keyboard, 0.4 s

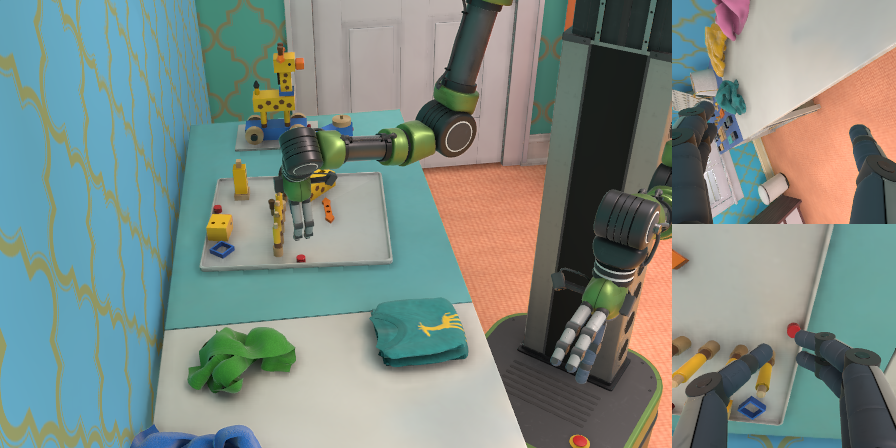R -112 945 1384, 0 100 0, 27 0 -96, 22, tips 0 -20 146, 12 19 147, -12 19 147. L 328 852 854, -45 66 -59, 40 75 53, 126, tips 0 75 145, 12 -74 147, -12 -74 147. Base. Camera 1029, -2 56 83, 100 4 0

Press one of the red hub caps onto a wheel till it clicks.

R> f24 s7 q1 x1
